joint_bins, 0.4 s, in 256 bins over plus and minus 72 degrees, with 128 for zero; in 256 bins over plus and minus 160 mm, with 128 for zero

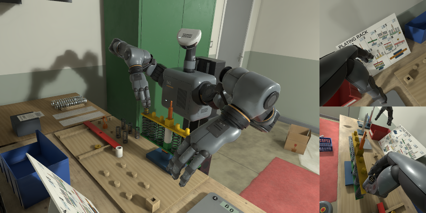R joints 111 62 -75 127 113 -49 36, 394 93 1147, -20 11 -97, 50 87 -1, 22, tips 17 25 124, 25 63 125, 6 62 125, -13 42 57. L joints 36 88 -1 78 98 -85 6, 560 532 1173, 0 -26 -97, -100 1 0, 96, tips 17 13 122, 29 -106 123, 6 -107 125, -18 -107 121. Torso joints 617. Camera 898 807 1486, -59 -72 -38, -79 61 6

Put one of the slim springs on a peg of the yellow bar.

125 131 129 121 135 124 111 119 128 119 128 129 139 128 128 140 128 128 127 132 128 128 128 128 128 128 128 255 128 128 128 128 128 128 128 128 128 128 128 128 128
